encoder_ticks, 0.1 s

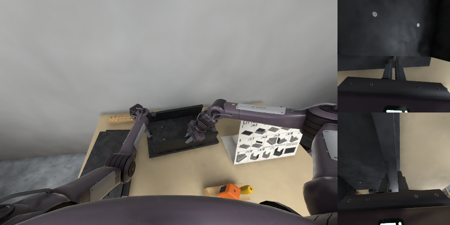R joints 82 44 -111 97 -49 11 40, 441 -112 878, -9 41 -91, -98 -21 0, 18. L joints 31 -9 -4 53 54 -105 58, 511 136 804, -28 -26 -92, -92 -20 34, 6. Torso joints 798. Base. Head 0 50. Camera 127 -1 1505, 64 0 -77, 0 -100 0
2986,2554,788,3156,1494,2169,2506,18,2402,1950,2006,2646,2667,853,2703,6,798,0,0,2048,2047,2616

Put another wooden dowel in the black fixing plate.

2972,2540,783,3143,1506,2164,2503,0,2412,1934,2019,2632,2665,869,2708,0,797,0,0,2048,2047,2616
